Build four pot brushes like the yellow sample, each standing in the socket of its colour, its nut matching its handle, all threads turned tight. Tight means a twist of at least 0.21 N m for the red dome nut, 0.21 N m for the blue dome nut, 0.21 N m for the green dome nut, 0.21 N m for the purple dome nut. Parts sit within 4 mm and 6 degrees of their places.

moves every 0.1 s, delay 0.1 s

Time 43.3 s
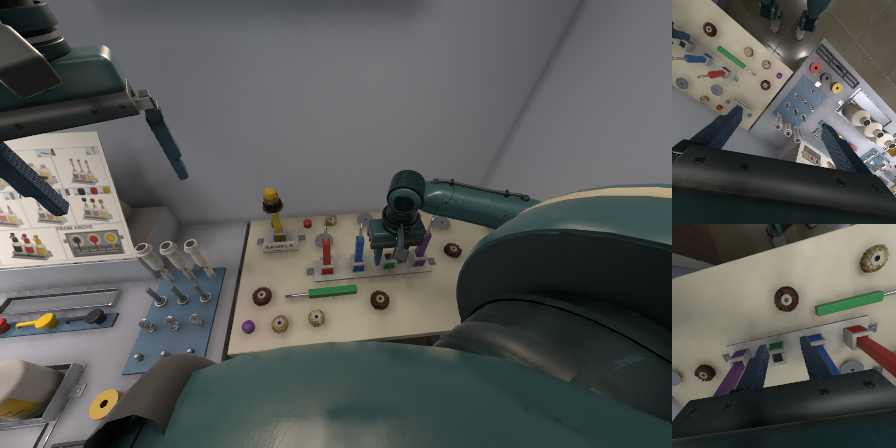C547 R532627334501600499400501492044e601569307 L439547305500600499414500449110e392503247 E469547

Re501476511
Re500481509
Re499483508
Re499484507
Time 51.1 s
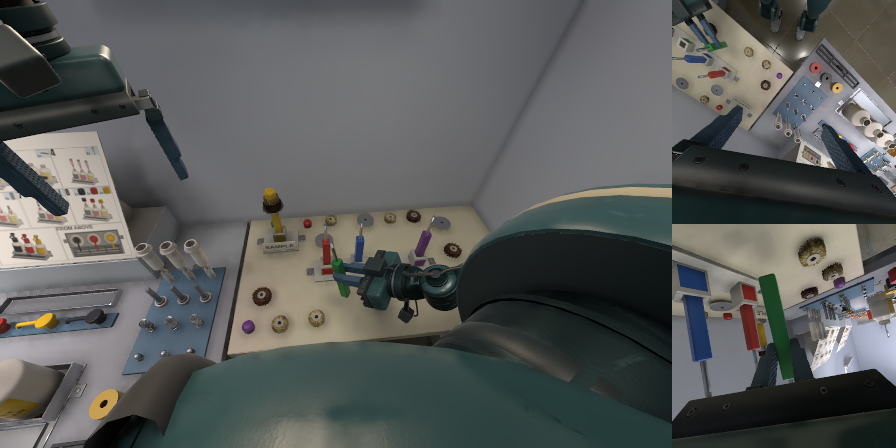C547 R502620324421542545450501413019e610558301 L439547305500600499414500449110e392503247 E469547

R535480515507526510500
R541479525503532504500
R543481533501535501500
R542484538500535500500
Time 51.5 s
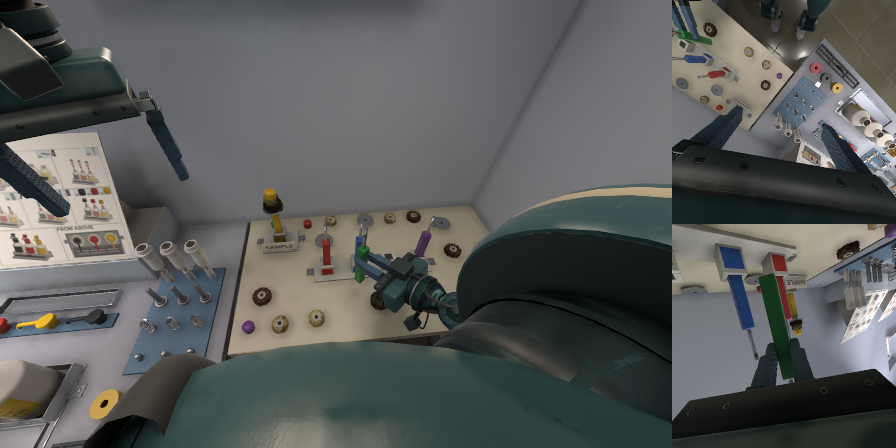C547 R516613330438525574423500436019e612557297 L439547305500600499414500449110e392503247 E469547

R539487539500533499500
R535494537500530499500
R526509530500522499500
R517521521500514500500
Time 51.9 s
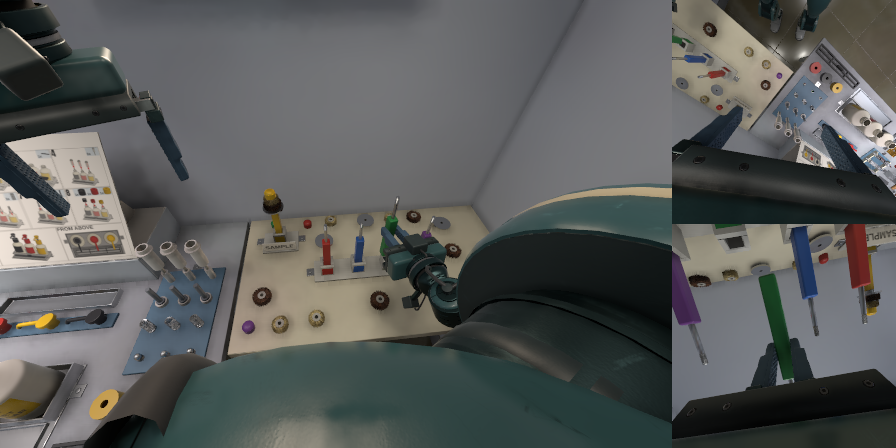C547 R533607346479525595402501478019e612560296 L439547305500600499414500449110e392503247 E469547

R509526512500507500500
R504524505
R501516501
R500507500
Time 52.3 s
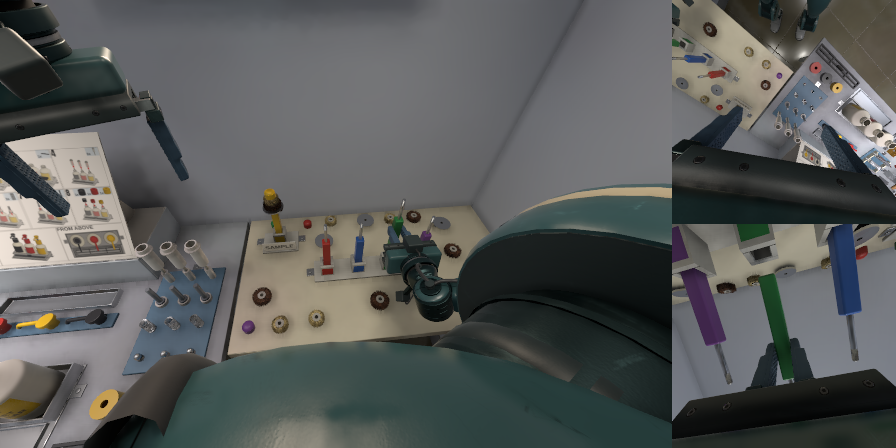C547 R538617351492524597400501491019e610570292 L439547305500600499414500449110e392503247 E469547

R500502500
R500501500500501500500
hold
R500500500500500500500
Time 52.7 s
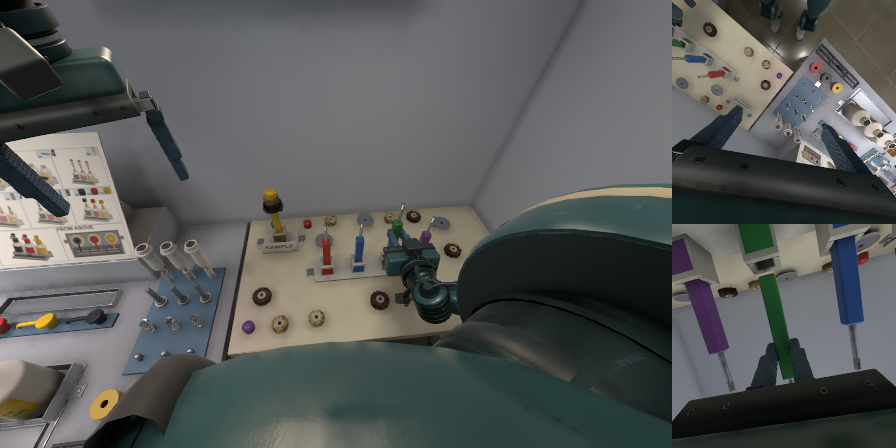C547 R538619352492525597400501491019e609571291 L439547305500600499414500449110e392503247 E469547

hold
hold
R499502500
R499504500
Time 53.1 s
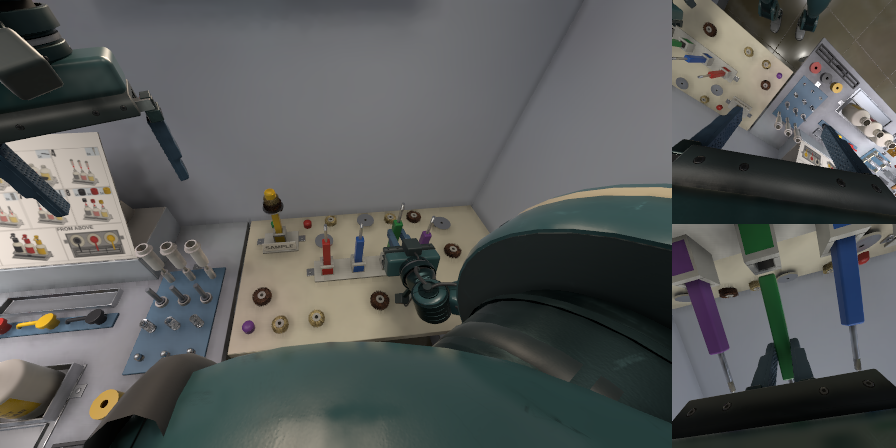C547 R538619352492525597400501491019e609572291 L439547305500600499414500449110e392503247 E469547

R499506500
R500508500
R500510500
R500509500
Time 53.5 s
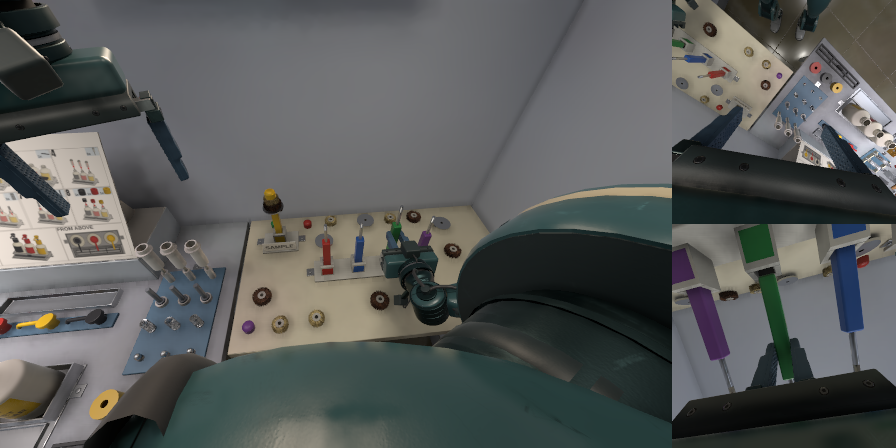C547 R538622352492525597400501491019e609574290 L439547305500600499414500449110e392503247 E469547

R500505500
hold
hold
R500503500
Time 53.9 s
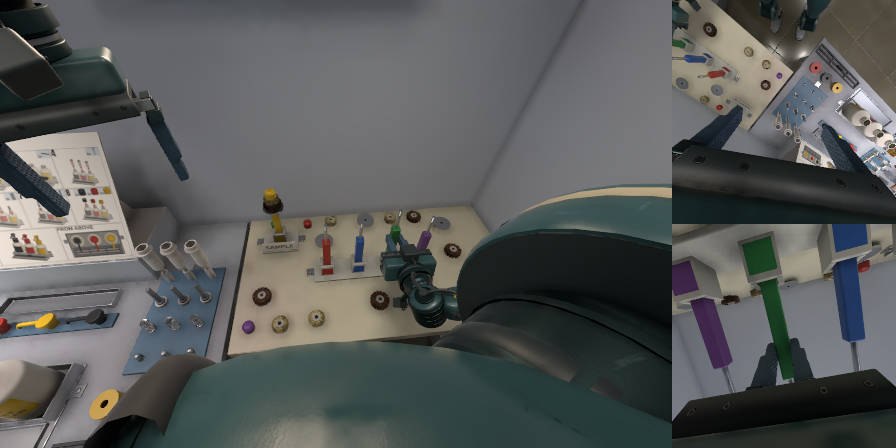C547 R538624352492525597400501491019e608575289 L439547305500600499414500449110e392503247 E469547

R500507500
R500512500
R500514500
R500514500
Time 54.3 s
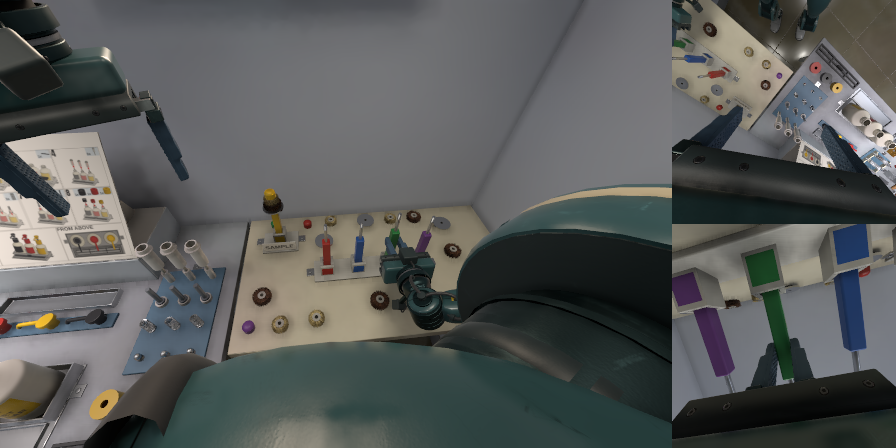C547 R538628352492525597400501491019e607577288 L439547305500600499414500449110e392503247 E469547

R500513499e497506500
R500509499
R500505500500500500519
hold
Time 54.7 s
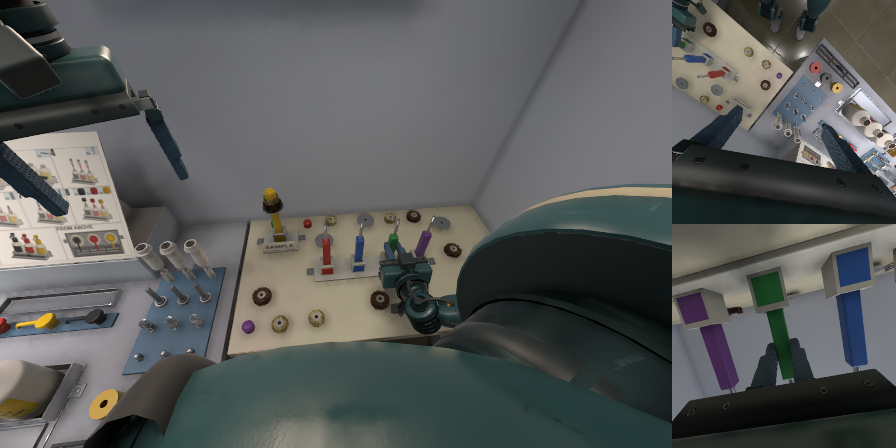C547 R538632351492524597400501491019e606580288 L439547305500600499414500449110e392503247 E469547

hold
hold
hold
hold
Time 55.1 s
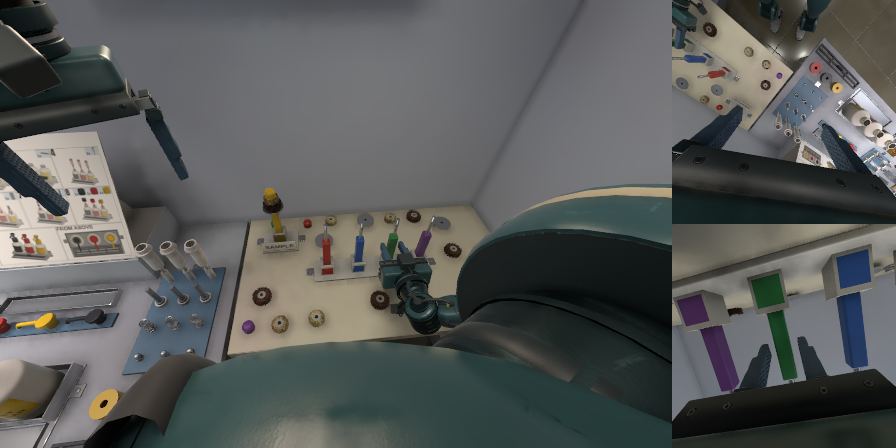C547 R538632351492525597400501491038e606580287 L439547305500600499414500449110e392503247 E469547

hold
R501498496
R501494490
R502485479499500499500
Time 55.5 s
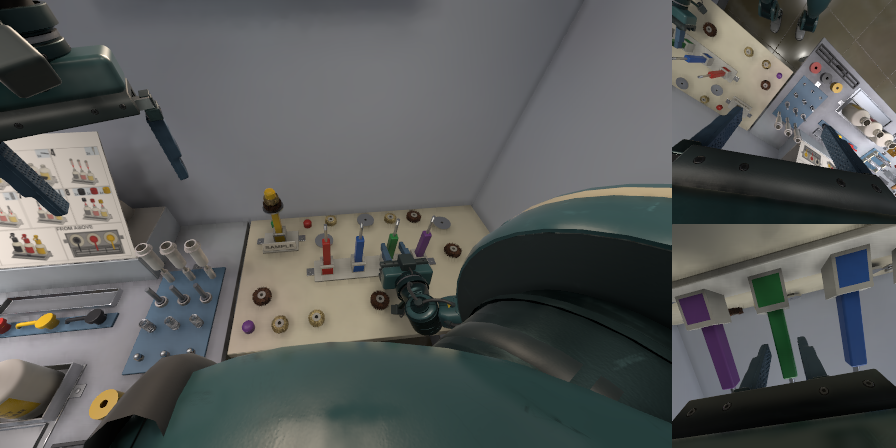C547 R538632350492525597400501491038e606580287 L439547305500600499414500449110e392503247 E469547

R503477470497499499500
R502473472495498500500
R500473484493498499500
R496478507489497498500
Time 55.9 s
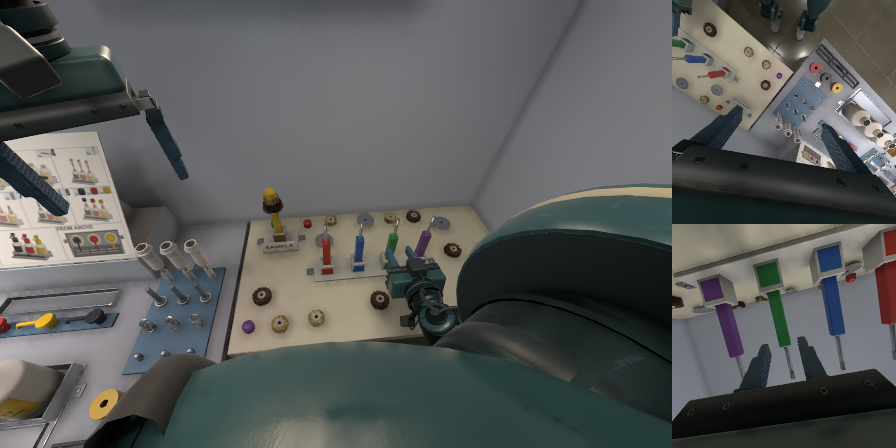C547 R539622340490530595401501489038e610572288 L439547305500600499414500449110e392503247 E469547

R493484527485496498540
R492487537483495498540
R492488538482494497535
R492488539482495496500
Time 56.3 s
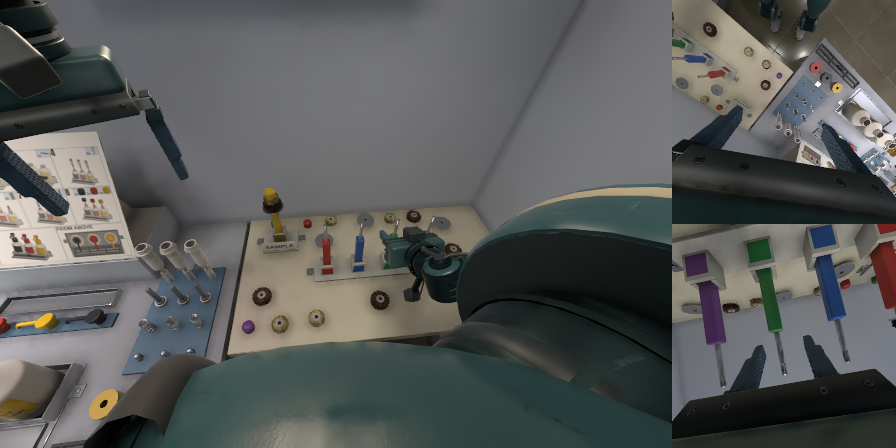C547 R536615351486550585401501483058e611556299 L439547305500600499414500449110e392503247 E469547

R493488539482495495500
R494487539482495496500
R495486539482495496500
R494487538482495495500
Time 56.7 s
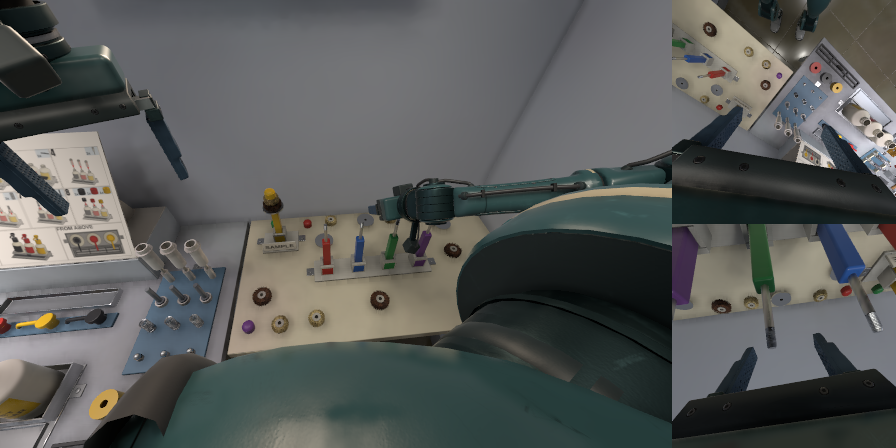C547 R534609368484572568403502476079e609546305 L439547305500600499414500449110e392503247 E469547

R493490536482495495500
R493503531483495495500
R493518526484494495500
R494533520484494494500
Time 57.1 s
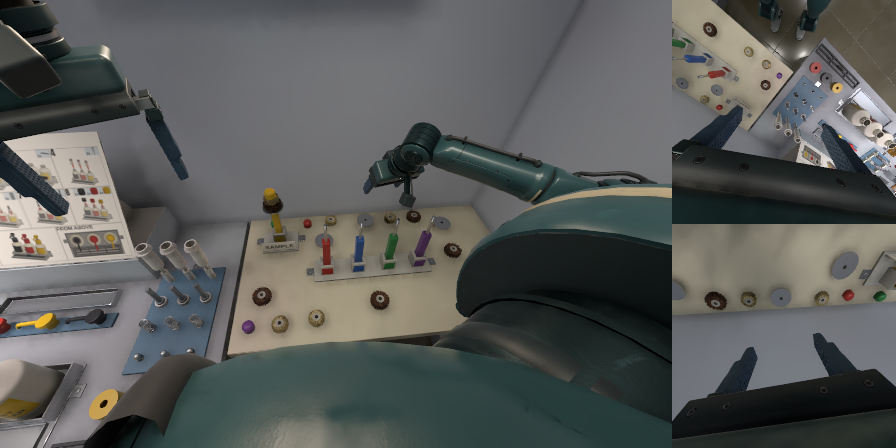C547 R531608382485588546405500469079e601562311 L439547305500600499414500449110e392503247 E469547

R495542516484495494500
R496547512487496494500
R496548511490497495500
R497541509
